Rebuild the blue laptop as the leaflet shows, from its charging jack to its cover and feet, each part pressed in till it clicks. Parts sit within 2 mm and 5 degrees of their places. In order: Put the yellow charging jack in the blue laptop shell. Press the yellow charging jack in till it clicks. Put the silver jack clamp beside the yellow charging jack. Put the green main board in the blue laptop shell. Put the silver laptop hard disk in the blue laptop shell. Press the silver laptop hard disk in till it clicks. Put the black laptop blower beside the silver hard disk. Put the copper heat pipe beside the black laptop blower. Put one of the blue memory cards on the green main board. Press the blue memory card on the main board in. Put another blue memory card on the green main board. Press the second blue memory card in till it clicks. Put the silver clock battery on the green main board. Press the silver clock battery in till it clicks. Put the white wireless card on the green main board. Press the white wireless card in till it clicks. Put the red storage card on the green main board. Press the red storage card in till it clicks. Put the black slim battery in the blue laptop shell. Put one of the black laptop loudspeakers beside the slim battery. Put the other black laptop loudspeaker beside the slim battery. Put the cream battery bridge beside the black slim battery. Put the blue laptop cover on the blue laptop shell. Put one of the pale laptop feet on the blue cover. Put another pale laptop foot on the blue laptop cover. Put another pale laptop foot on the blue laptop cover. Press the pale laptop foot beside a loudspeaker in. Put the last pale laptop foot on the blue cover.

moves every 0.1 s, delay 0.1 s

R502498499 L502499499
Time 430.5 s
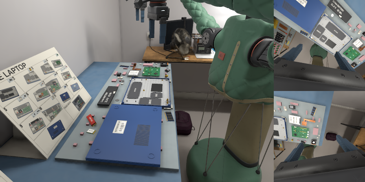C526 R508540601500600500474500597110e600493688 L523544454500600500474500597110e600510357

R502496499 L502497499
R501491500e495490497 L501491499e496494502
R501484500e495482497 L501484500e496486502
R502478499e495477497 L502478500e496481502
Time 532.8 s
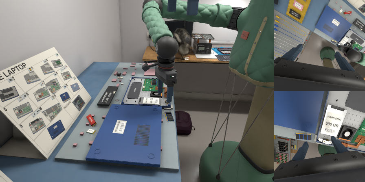C526 R532603436501600501472500596077e529514561 L527511369500600500483500599110e639498329

R504502465499518500500
R502508478499512500500
R501513489500507501500
R501512496e501512486
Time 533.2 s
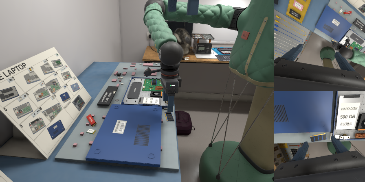C526 R533605422500600500495500600077e530517546 L527511369500600500483500599110e639498329

R501508499e501508489
R501504500499500500500
hold
hold
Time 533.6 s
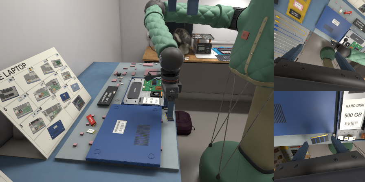C526 R533609421500600500497500600077e531518543 L527511369500600500483500599110e639498329

R501499501
hold
hold
R501507501
R501516500
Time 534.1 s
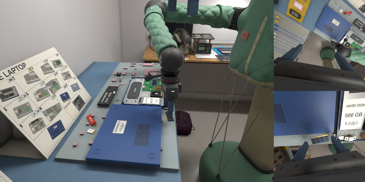C526 R533609421500600500497500600077e531519543 L527511369500600500483500599110e639498329

R501516500
R501510501
R501504501
hold
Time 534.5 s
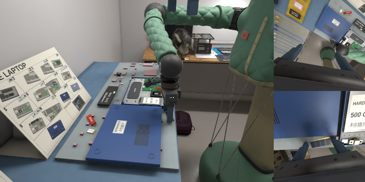C526 R533616420500600500497500600077e530523542 L527511369500600500483500599110e639498329

hold
hold
R500498501500500500460
R500498501500500500460
R501498501500500500460
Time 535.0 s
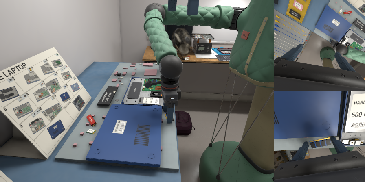C526 R533616421500600500497500600076e530523542 L527511369500600500483500599110e639498329

R501499501500500500490
R501497501500500500490
R501487501500500500490
R501477503e501492499
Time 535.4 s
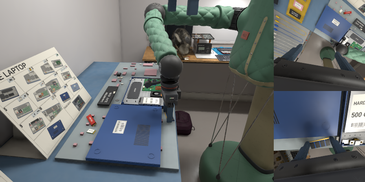C526 R533616420500600500497500600069e530523542 L527511369500600500483500599110e639498329

R500470508e501485503
R498468516500501500500
R495476529500502500500
R493489541500502500500
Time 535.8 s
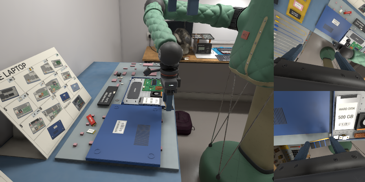C526 R532603425500600500498500600069e530515547 L527511369500600500483500599110e639498329

R491495549500503500500e496500540
R491497552500503500500e498498543
R491498553500503500500e499501544
R491499554501503500500e501501545
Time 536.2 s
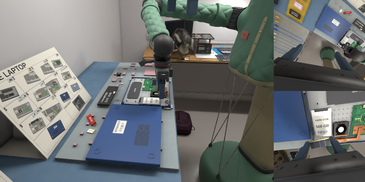C526 R527602446499600499502501600069e529512566 L527511369500600500483500599110e639498329

R491499554501503499500e503501545
R491499554500503499500e505502545
R490498553500503500500
R490499553501503500500
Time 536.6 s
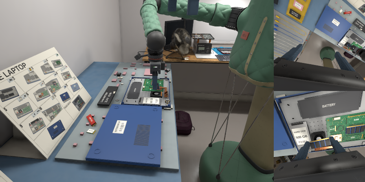C526 R522602470500600499507501600069e530511589 L527511369500600500483500599110e639499329

R491499554501503500500e509505542
R491499552500503500500e511503542
R492500548500503500500e512503539
R493503542e510507530
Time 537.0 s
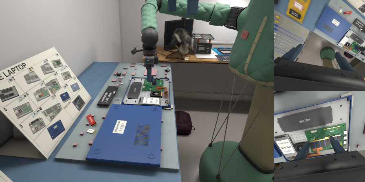C526 R517602493500600500511500599069e535511611 L527511369500600500483500599110e639498328

R495508530501501500500e506509520
R497513519500501500500e502511510
R499513509
R500510503
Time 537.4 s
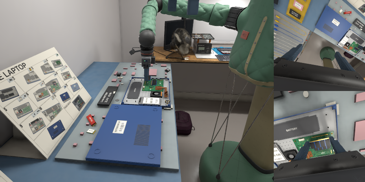C526 R515607504500600500513500599069e539513622 L527511369500600500483500599110e639499328

R501506501
hold
R501499501
hold
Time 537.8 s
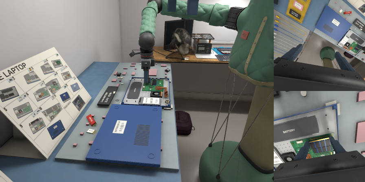C526 R515609504500600500513500599069e538515623 L527511369500600500483500599110e639499328

hold
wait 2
R500502501
R500505501500501500500
R500506501
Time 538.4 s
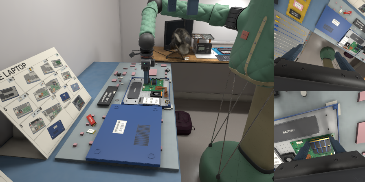C526 R515610504500600500513500599069e538515622 L527511369500600500483500599110e639499328

R501505501
R501503501
R501501501
hold
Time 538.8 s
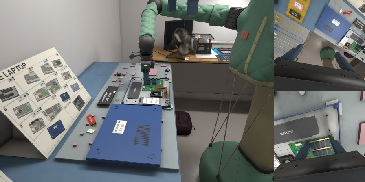C526 R515613504500600500514500599069e538517622 L527511369500600500483500599110e639499328

hold
hold
R501500501500500500510
R501500501500500500505
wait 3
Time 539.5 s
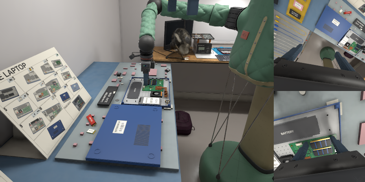C526 R515613504500600500514500599078e538517622 L527511369500600500483500599110e639499328

hold
R501496501
R502492501
R504491501
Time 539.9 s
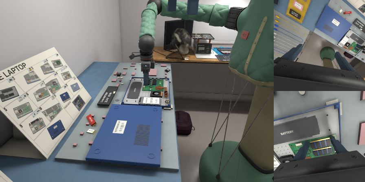C526 R515613504500600500514500599074e538517622 L527511369500600500483500599110e639499328

R507495501
R506498500
R504499500
hold
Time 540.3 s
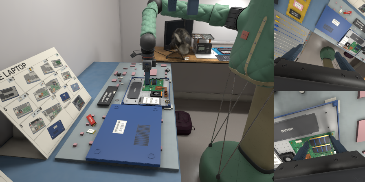C526 R517611504500600500514500599074e538516622 L527511369500600500483500599110e639499328

hold
hold
R501498501500500500460
R501498501500500500460
R501499501500500500460
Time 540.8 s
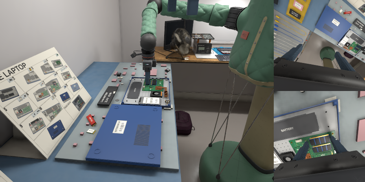C526 R517611504500600500514500599074e538516622 L527511369500600500483500599110e639499328

R500499501500500500460
R500499501499500500460
R501499501499500500467
hold
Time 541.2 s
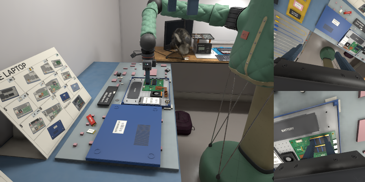C526 R517611504500600500514500599021e538516622 L527511369500600500483500599110e639499328

hold
hold
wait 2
R501501501e497501493
R501503501
